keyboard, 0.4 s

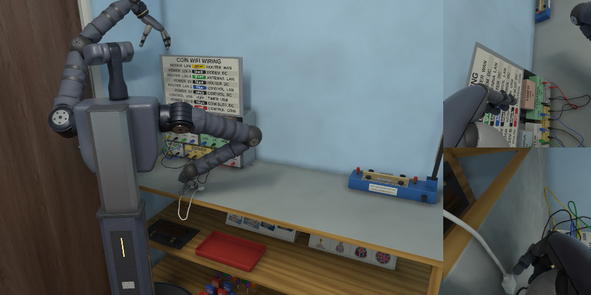R -173 823 1690, 40 71 58, -82 0 57, 17, tips 15 25 125, 15 70 125, 7 43 69, -10 40 61, -22 40 55. L -313 149 1768, -17 97 15, -98 -15 -15, 96, tips 15 12 123, 21 -106 124, 4 -106 125, -13 -107 122, -28 -104 102. Base. Camera 1599, -1 35 94, 100 3 0

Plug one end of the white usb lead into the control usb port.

R> a1 r8 s1 middle 0 0 2 ring 0 0 2 little 1 -1 3
